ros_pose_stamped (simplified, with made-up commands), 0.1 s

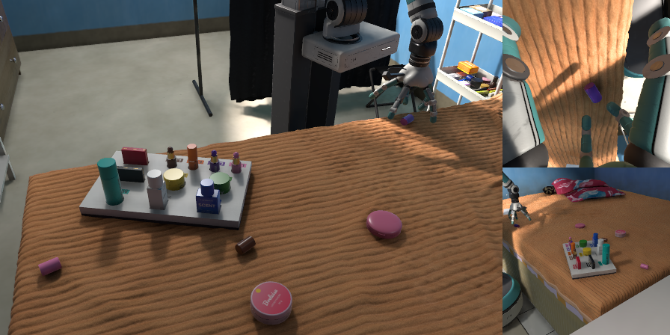R 430 -73 717, 0 0 -100, -16 99 0, 123, tips 0 -119 127, 112 -36 129, 26 37 147, -26 36 146, -96 -31 137. Base. Camera 1111 -1251 1398, -63 50 -59, 62 79 1
pose: {position: {x: 0.4301, y: -0.0735, z: 0.7172}, orientation: {x: -0.081, y: 0.997, z: -0.001, w: 0.001}}
gripper: {position: 0.1234}
thumb: {thumb_x: 0.0000, thumb_y: -0.1191, thumb_z: 0.1267}
index: {index_x: 0.1122, index_y: -0.0362, index_z: 0.1290}
middle: {middle_x: 0.0265, middle_y: 0.0366, middle_z: 0.1467}
ring: {ring_x: -0.0262, ring_y: 0.0363, ring_z: 0.1465}
little: {little_x: -0.0963, little_y: -0.0312, little_z: 0.1375}
base: {forward: 0.0000, left: 0.0000, turn_left: 0.000}

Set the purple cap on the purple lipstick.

pose: {position: {x: 0.4301, y: -0.0737, z: 0.7168}, orientation: {x: -0.081, y: 0.997, z: -0.001, w: 0.001}}
gripper: {position: 0.1232}
thumb: {thumb_x: 0.0000, thumb_y: -0.1199, thumb_z: 0.1261}
index: {index_x: 0.1121, index_y: -0.0362, index_z: 0.1291}
middle: {middle_x: 0.0260, middle_y: 0.0365, middle_z: 0.1467}
ring: {ring_x: -0.0265, ring_y: 0.0364, ring_z: 0.1459}
little: {little_x: -0.1037, little_y: -0.0331, little_z: 0.1340}
